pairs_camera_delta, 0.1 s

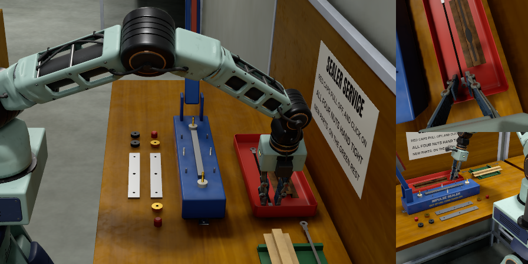R 174 153 1380, -6 70 71, 100 0 8, 22. Base. Camera 806, 4 -88 -47

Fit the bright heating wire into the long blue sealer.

position x=+0 y=-8 z=-4 rotation rx=+0.1 ry=+0.0 rz=+0.0
